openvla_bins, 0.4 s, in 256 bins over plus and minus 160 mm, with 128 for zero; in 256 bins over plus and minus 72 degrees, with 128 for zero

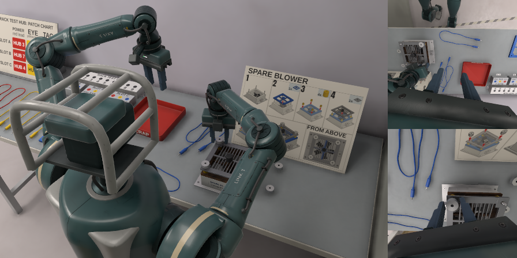R 91 37 1248, 6 74 66, 98 9 -19, 36. L -115 -142 1101, 8 74 66, -78 -36 50, 42. Base. Camera 968, -7 -75 -66

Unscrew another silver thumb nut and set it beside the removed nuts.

128 128 128 133 187 180 82 128 128 128 128 128 128 98 128 128 128
